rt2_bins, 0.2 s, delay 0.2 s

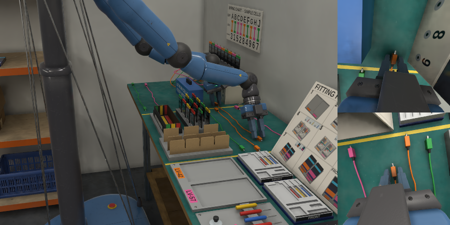R 618 -352 15, -1 -52 -86, -100 2 0, 24. L 623 71 14, 21 17 -96, 98 -2 20, 24. Base. Camera -121 -1540 622, 28 89 -35, 95 -30 -1

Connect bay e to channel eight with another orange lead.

0 128 128 128 128 128 128 255 128 128 128 128 128 127 255 128 128 128
